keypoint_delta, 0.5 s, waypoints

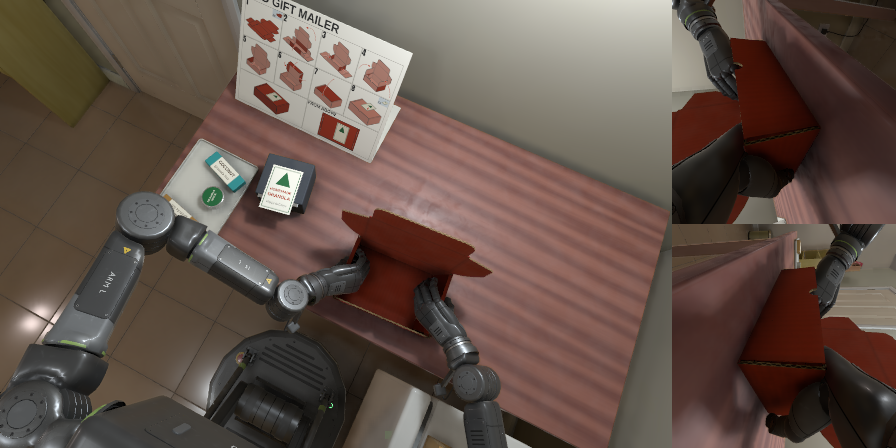R 244 953 113, 30 63 72, -86 -15 49, 42, tips 15 15 124, 21 72 126, 4 73 125, -13 74 122, -28 76 109. L 39 958 195, 16 65 75, -97 -4 25, 4, tips 16 -44 123, 22 -62 124, 5 -63 124, -12 -65 121, -28 -64 109. Base. Camera 1870, 1 96 29, 100 -1 0

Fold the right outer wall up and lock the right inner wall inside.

R498499500514493495524509489t500500500i500498500m500490500r500490500l500491500 L500512500503494504494494506t505463476i498517493m500511496r500504499l501502500
